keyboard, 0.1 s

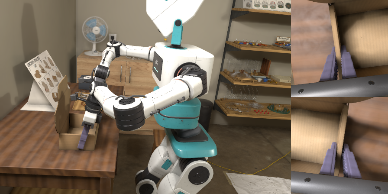R -241 567 1172, -24 96 -12, -9 10 99, 15. L -222 577 965, -25 97 -3, -9 0 100, 9. Base. Camera 604, 3 33 94, 100 -9 0

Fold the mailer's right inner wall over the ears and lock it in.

R> a1 i1 x8 L> x3
